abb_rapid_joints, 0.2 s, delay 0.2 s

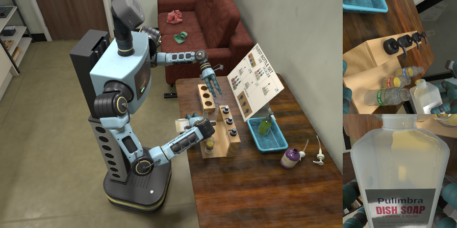R joints 20 17 -38 102 70 -94 113, 341 24 141, -35 61 -71, 30 -65 -70, 58, tips 18 -36 130, 19 37 131, -19 37 131, -19 -37 131. L joints -19 29 18 118 -92 68 -91, 434 232 206, 51 -75 -42, -21 -58 78, 112, tips 19 66 131, 19 -66 131, -19 -66 131, -19 66 131. Torso joints 711. Base. Camera 426 -781 1132, -15 64 -75, 97 23 0
T_ROB_R: MoveAbsJ [20.4,17.0,-38.1,101.6,70.2,-93.6,113.2], vmax, fine, tool0;
T_ROB_R: g_MoveTo 57.6;
T_ROB_R: Set_thumb [18.4,-36.5,130.1];
T_ROB_R: Set_index [18.6,37.3,131.3];
T_ROB_R: Set_middle [-18.6,37.3,131.3];
T_ROB_R: Set_ring [-18.6,-36.6,130.8];
T_ROB_L: MoveAbsJ [-18.8,28.8,18.3,118.2,-91.8,67.6,-90.9], vmax, fine, tool0;
T_ROB_L: g_MoveTo 111.7;
T_ROB_L: Set_thumb [18.6,66.1,131.0];
T_ROB_L: Set_index [18.6,-66.1,131.0];
T_ROB_L: Set_middle [-18.6,-66.1,131.0];
T_ROB_L: Set_ring [-18.6,66.1,131.0];
Set_torso [710.7];
Set_base [0.0,0.0,0.0];

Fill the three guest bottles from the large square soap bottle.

T_ROB_R: MoveAbsJ [21.6,10.8,-42.9,103.9,66.0,-92.5,120.8], vmax, fine, tool0;
T_ROB_R: g_MoveTo 42.9;
T_ROB_R: Set_thumb [18.4,-2.6,120.1];
T_ROB_R: Set_index [18.6,-11.7,110.3];
T_ROB_R: Set_middle [-18.6,-11.6,110.3];
T_ROB_R: Set_ring [-18.6,11.3,110.8];
Set_base [-0.1,-0.1,0.0];
